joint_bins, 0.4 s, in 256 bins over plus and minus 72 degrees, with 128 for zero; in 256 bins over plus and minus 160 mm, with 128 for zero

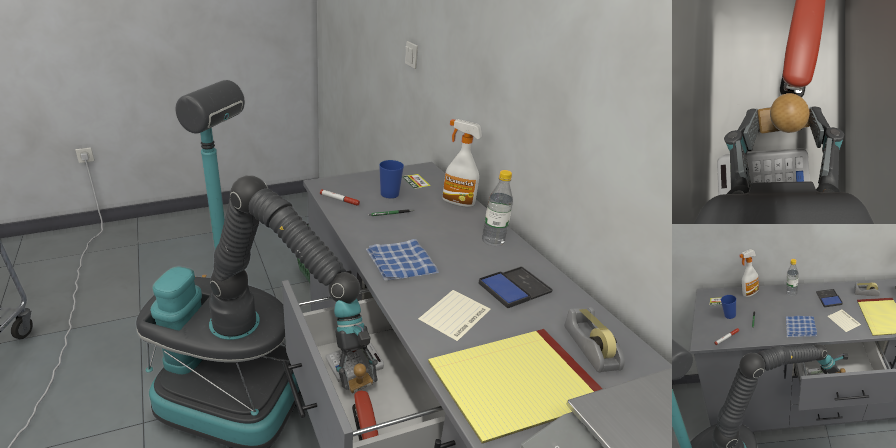R joints 24 17 99 -27 37 -138, 613 -318 663, 33 -45 -83, -76 -65 5, 63. Torso joints 141. Camera 858 -1201 1675, -28 81 -52, 94 33 0

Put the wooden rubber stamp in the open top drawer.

128 128 130 121 127 128 141 128
